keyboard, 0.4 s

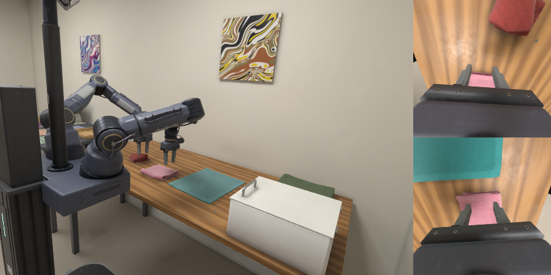R -178 444 1226, -1 100 0, -58 -1 -81, 51. L -368 444 1364, 0 100 0, 58 0 81, 48. Base. Camera 550, 2 23 97, 100 -8 0

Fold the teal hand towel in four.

L> a1 B 14 -39 -0.5
